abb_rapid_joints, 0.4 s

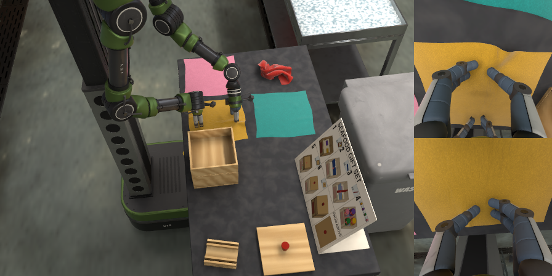R joints -26 -21 86 45 -55 91, 255 -68 18, 1 0 -100, 0 -100 0, 16, tips 0 -14 145, 12 18 147, -12 21 147. L joints -33 12 52 45 -49 97, 425 -69 17, 0 0 -100, 1 -100 0, 22, tips 0 16 146, 12 -17 146, -12 -31 147. Torso joints 842. Base. Camera 300 -1272 1566, -1 58 -81, 99 -8 -7
T_ROB_R: MoveAbsJ [-25.5,-21.3,86.1,45.1,-54.7,91.4], vmax, fine, tool0;
T_ROB_R: g_MoveTo 15.9;
T_ROB_R: Set_thumb [0.0,-13.9,145.5];
T_ROB_R: Set_index [11.5,17.6,146.9];
T_ROB_R: Set_middle [-11.5,20.7,147.2];
T_ROB_L: MoveAbsJ [-32.5,12.2,51.7,45.5,-49.1,96.6], vmax, fine, tool0;
T_ROB_L: g_MoveTo 22.2;
T_ROB_L: Set_thumb [0.0,15.6,145.7];
T_ROB_L: Set_index [11.5,-16.8,146.3];
T_ROB_L: Set_middle [-11.5,-30.5,146.7];
Set_torso [841.8];
Set_base [0.0,0.0,0.0];

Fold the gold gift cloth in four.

T_ROB_R: MoveAbsJ [-25.5,-21.2,85.7,45.7,-54.6,91.0], vmax, fine, tool0;
T_ROB_R: g_MoveTo 4.4;
T_ROB_R: Set_thumb [0.0,-6.2,145.6];
T_ROB_R: Set_index [11.5,9.5,146.4];
T_ROB_R: Set_middle [-11.5,19.3,146.5];
T_ROB_L: MoveAbsJ [-32.4,12.2,51.4,45.9,-48.9,96.0], vmax, fine, tool0;
T_ROB_L: g_MoveTo 12.8;
T_ROB_L: Set_thumb [0.0,10.2,145.5];
T_ROB_L: Set_index [11.5,-10.5,146.8];
T_ROB_L: Set_middle [-11.5,-29.0,146.7];
